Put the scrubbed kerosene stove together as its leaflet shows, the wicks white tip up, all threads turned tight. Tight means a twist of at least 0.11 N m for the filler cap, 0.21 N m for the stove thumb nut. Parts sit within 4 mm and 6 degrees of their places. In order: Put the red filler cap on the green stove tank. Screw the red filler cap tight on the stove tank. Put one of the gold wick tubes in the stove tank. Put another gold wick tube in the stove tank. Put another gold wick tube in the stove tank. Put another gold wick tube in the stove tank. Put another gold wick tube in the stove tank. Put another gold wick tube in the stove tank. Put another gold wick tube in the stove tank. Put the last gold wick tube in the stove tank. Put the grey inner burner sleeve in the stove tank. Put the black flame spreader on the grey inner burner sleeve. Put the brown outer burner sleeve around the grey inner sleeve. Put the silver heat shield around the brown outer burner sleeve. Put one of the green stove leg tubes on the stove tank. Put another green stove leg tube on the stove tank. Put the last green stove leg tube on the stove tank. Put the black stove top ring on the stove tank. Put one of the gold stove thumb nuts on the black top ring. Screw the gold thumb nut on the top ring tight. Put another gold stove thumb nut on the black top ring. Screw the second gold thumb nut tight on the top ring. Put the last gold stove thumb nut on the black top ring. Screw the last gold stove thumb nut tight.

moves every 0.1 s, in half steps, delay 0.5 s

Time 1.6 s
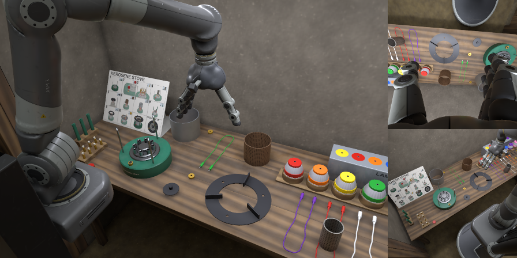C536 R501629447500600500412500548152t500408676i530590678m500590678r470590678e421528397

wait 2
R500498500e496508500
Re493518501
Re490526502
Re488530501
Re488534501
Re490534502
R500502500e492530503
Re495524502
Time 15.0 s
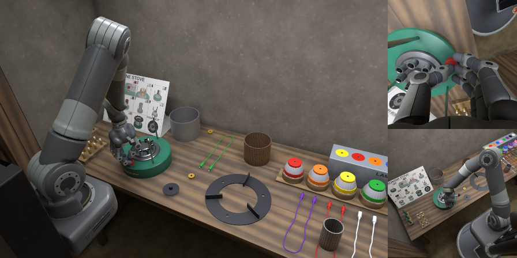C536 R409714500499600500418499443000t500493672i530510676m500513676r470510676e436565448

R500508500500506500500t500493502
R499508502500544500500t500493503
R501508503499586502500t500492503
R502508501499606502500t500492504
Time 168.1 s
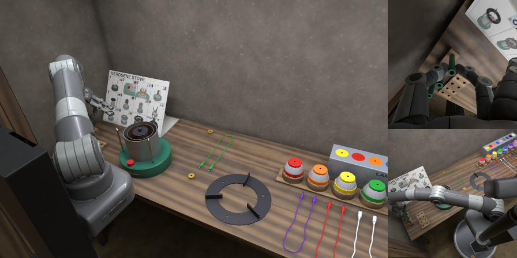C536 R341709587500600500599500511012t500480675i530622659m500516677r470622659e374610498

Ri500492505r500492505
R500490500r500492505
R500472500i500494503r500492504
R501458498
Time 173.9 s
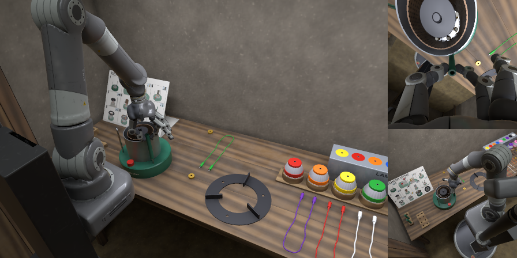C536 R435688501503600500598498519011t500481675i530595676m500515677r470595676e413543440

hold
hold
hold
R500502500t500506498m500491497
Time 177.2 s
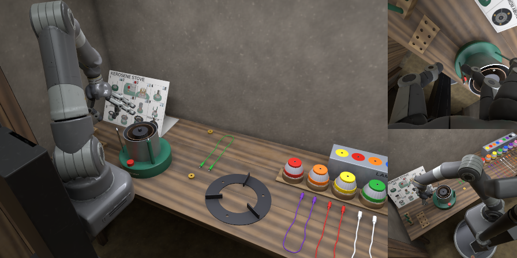C536 R381682540502600499599499515042t500466676i530624657m500531678r470624657e397553462

R417524561
R421526559502502501500
R425528556502502501500
R434530550502502501500
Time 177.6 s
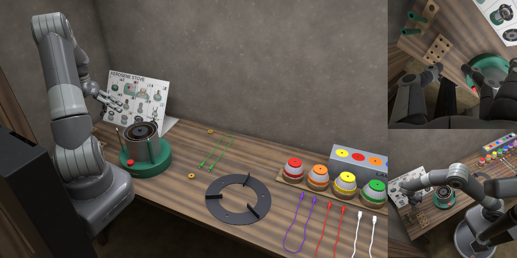C536 R363686554502600499599498513042t500466676i530624657m500531678r470624657e388563473

R448530541
R466532528
R483530516
R495520506
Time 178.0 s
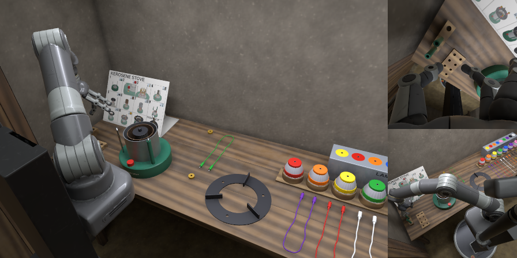C536 R345691567501600499599499512042t500466676i530624657m500531678r470624657e378578483

R500510500
hold
R500500500
hold
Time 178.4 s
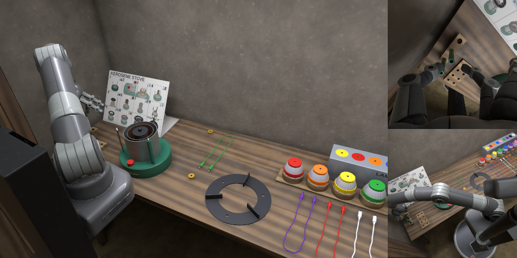C536 R335698575501600499599499511042t500466676i530624657m500531678r470624657e371593490

hold
R502522501t500503500m500496500
R502542501t500511500m500488500
R502546501t500511500m500488500
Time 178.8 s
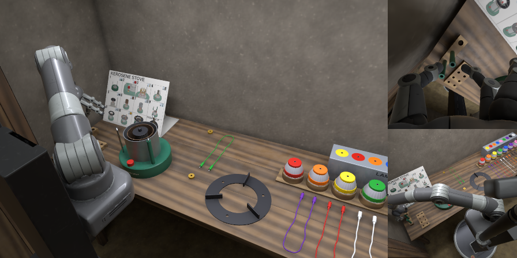C536 R334700575501600500599499511042t500466676i530624657m500531678r470624657e370595491

R500530500t500511500m500488500
R501514498t500510500m500495500
Rt500504500m500495500
Rt500499500m500499499
Rt500503498i500498502m500490496r500498502
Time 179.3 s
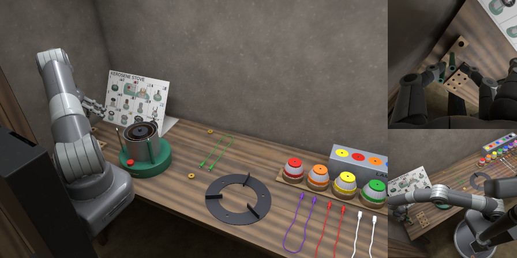C536 R334705576501600500599499511035t500469676i530624657m500527678r470624657e370597492

Rt500509496i500495504m500484493r500493506
Rt500513495i500493506m500480492
R500500500i500492506r500492506
Ri500492506r500492506
Ri500492506r500492506
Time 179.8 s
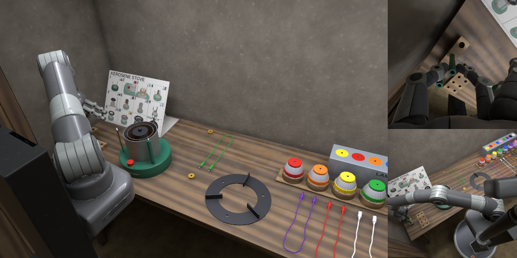C536 R334709576501600500599499511015t500479676i530624657m500518679r470624657e370599493

Ri500492505r500492505
R500496500i500492505r500492505
R500480500i500492505r500492505
R500464500i500492505r500492504
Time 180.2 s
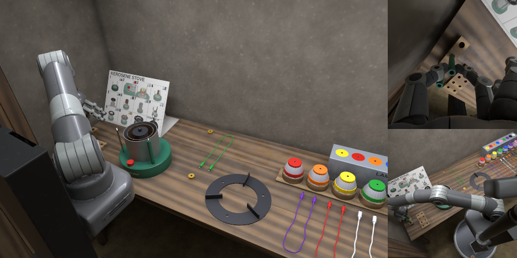C536 R334709576501600500599499511011t500480675i530618662m500515677r470617663e370599493

R503456499i500492504r500494503
R509452496i500492504r500496502
R532448489500502500500i500494503r500496502
R558442482501504498500
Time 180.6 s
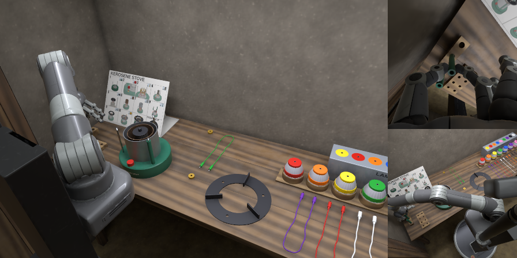C536 R334709576501600500599499511011t500480675i530608669m500515677r470607670e370599493

R580440475499506497500
R590442474498506499500
R592448473498504499500r500498500
R593450471498504499500
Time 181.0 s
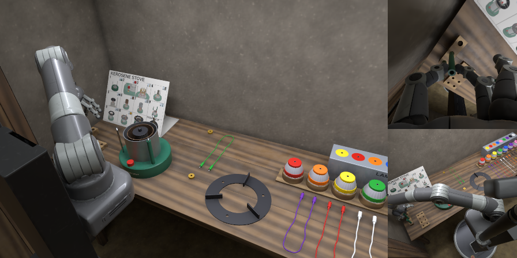C536 R335701576501600500599499511011t500480675i530599674m500515677r470600674e371594491

R593450471499506497500
R595452472
R595454472498504499500
R595456472498504499500
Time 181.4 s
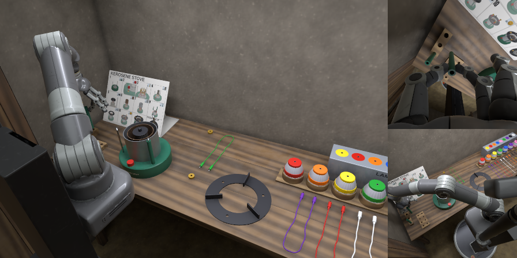C536 R348689572501600501600498508011t500480675i530595676m500515677r470596676e379579485

R595456472498504499500
R596456470499504497500
R598458471499506497500
R596460470
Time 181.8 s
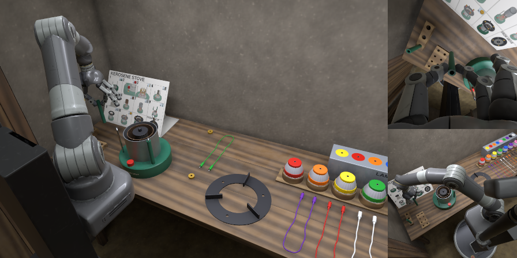C536 R371676565502600501600498504011t500480675i530595676m500515677r470594676e389566476

R598462471498504499500
R598464471498506499500
R598466471499506497500
R595470472499506497500
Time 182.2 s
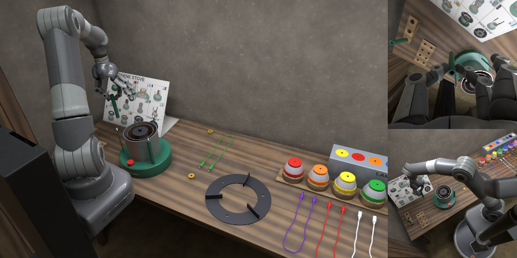C536 R392666559503600501600497501011t500480675i530595676m500515677r470594676e397557468

R585478474
R572490478498502499500
R547506486499502497500
R526518493499502497500
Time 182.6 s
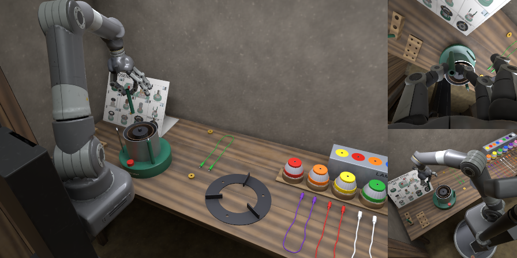C536 R414658552503600501600497497011t500480675i530595676m500515677r470594676e405552460

R510518498
hold
R501502498
hold
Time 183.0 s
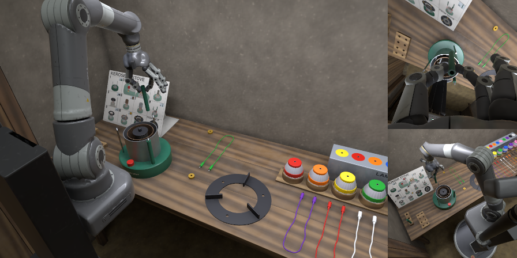C536 R433653547504600500600496494011t500480675i530595676m500515677r470594676e410550456

R500500500
hold
hold
R500504500501500503500
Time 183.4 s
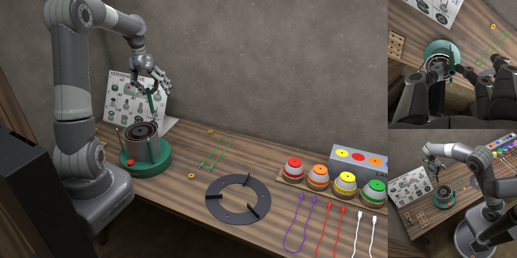C536 R436656546505600500600495493011t500480675i530595676m500515677r470594676e411550457

R501508498500500504500
R503514499500500504500
R500520500
R500532500
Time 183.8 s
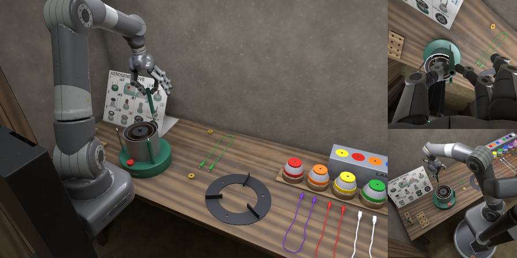C536 R436656546505600500600495493011t500480675i530595676m500515677r470594676e411550457

R501544498
R501552498
R500554500
R500554500
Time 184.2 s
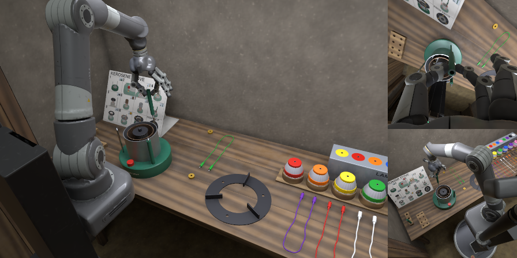C536 R436658546503600500600497493011t500480675i530595676m500515677r470594676e411550457

R500554500
R500552500
R498552499
R500552500
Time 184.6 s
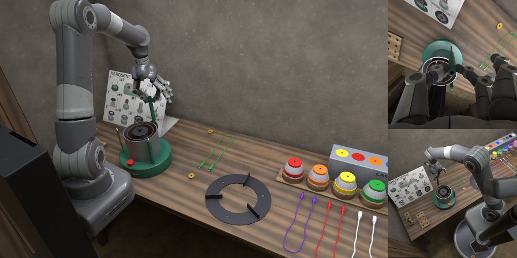C536 R436668546502600500600498493011t500480675i530595676m500515677r470594676e412552461

R500550500
R500538500
R501528498
R501522498
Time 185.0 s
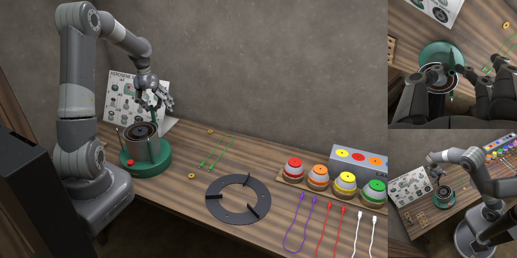C536 R436678546502600500600498493011t500480675i530595676m500515677r470594676e413556466

R501522498
R500520500
R500516500
hold
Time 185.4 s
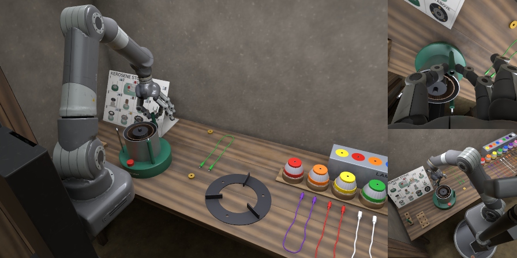C536 R436689546502600500600498493011t500480675i530595676m500515677r470594676e413559471

R500502500
hold
Rt500513495m500483493
Rt500510497m500487495
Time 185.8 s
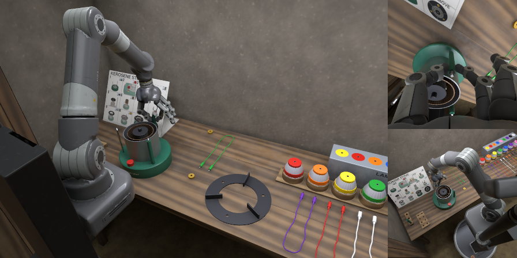C536 R436694546502600500600498493011t500480675i530595676m500515677r470594676e414561473

R500502500t500503499m500495499
Rt500499500m500501500
Rt500498500m500502500
Rt500496500m500503499
R501502498t500496500m500503500
Rt500493500i500515492m500507500r500514493
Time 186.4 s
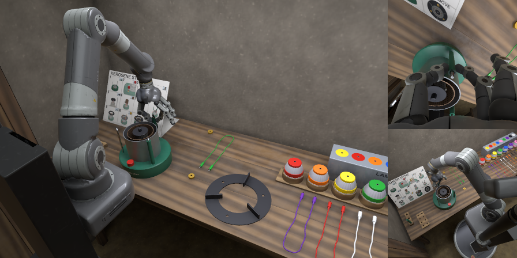C536 R436695546502600500600498493011t500480675i530595676m500515678r470594676e414562473

Rt500496500i500520489r500520489
R500500500i500519488m500505500
R500496500t500497500i500515489m500505500r500514490
R500476500t500494500i500511491m500507500r500511492
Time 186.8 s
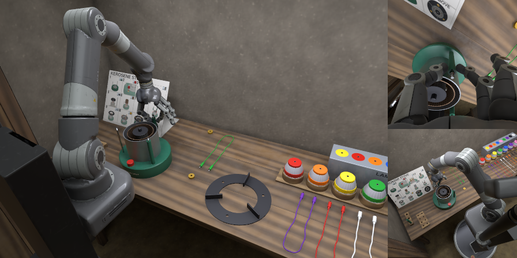C536 R436695546502600500600498493018t500477675i530595676m500518678r470594676e414562473

R500454500t500494500i500508494r500509493
R496438500r500506495
R486434502
R455440509499498502500
